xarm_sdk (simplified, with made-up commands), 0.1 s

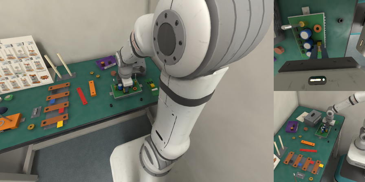R 427 41 58, 10 4 -99, -99 0 -10, 12. Camera -5 124 555, 60 -22 -77, -34 -94 0
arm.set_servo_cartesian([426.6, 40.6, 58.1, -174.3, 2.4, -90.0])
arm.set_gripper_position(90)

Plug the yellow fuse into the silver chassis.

arm.set_servo_cartesian([426.6, 40.0, 54.6, -173.8, 2.8, -89.8])
arm.set_gripper_position(0)
